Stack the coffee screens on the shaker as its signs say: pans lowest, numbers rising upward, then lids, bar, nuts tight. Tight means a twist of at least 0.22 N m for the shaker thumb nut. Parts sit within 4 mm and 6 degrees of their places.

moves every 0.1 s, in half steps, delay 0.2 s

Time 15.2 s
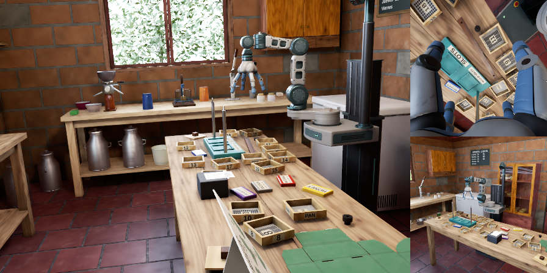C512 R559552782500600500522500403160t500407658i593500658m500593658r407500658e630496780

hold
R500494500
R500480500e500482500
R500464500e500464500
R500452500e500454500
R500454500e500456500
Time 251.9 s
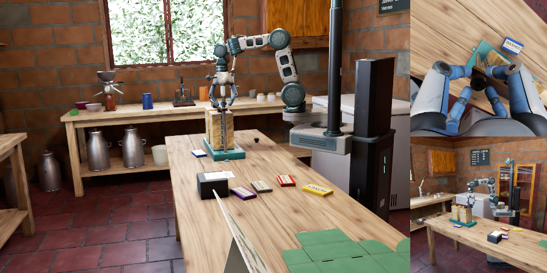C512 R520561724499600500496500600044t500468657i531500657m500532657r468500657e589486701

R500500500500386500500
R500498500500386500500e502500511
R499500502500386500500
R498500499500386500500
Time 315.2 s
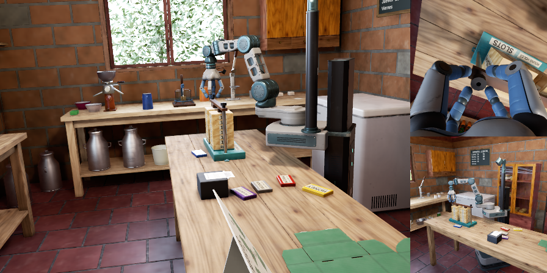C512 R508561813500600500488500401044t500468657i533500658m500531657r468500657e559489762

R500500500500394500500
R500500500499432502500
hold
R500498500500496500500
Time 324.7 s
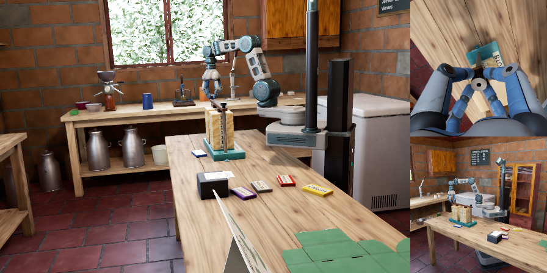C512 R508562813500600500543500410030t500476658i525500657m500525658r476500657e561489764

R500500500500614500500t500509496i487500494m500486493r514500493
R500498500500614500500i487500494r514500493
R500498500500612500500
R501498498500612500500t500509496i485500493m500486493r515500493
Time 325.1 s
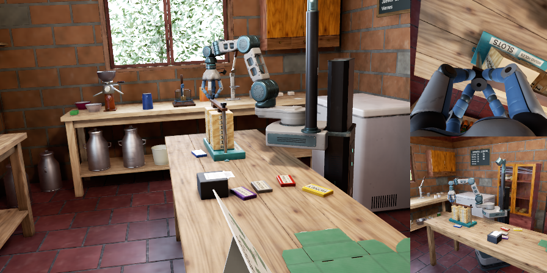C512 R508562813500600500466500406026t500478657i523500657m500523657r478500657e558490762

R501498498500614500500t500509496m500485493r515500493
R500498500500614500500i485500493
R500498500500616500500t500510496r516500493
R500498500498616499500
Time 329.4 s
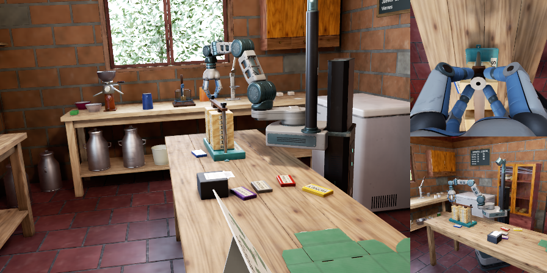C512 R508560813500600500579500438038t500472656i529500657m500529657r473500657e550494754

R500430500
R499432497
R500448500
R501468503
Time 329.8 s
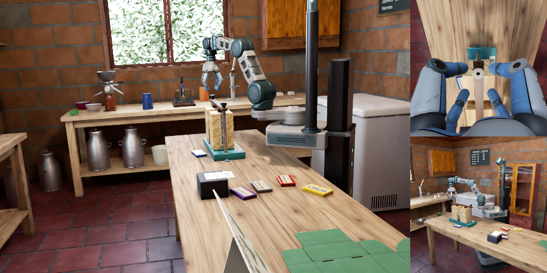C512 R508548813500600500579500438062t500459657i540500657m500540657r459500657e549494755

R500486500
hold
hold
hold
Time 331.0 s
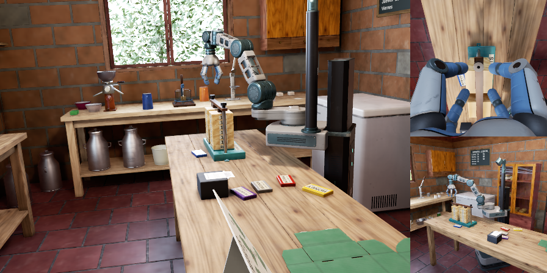C512 R508541813500600500579500438062t500459657i540500657m500540657r459500657e549495757

done
